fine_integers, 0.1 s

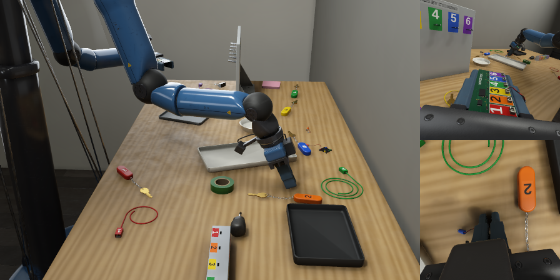R 270 -717 18, 26 -32 -91, -78 -63 0, 8. L 479 40 142, 0 -100 0, -100 0 0, 37. Base. Camera -595 -1314 617, 63 65 -42, 72 -70 -1
26973,-71750,1825,26217,-12509,5594,765,47913,4010,14206,12121,-12093,12048,3663,0,0,0

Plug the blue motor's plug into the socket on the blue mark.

26978,-71764,1794,26267,-12563,5657,0,47922,4024,14203,12122,-12094,12049,2578,-12,-5,2
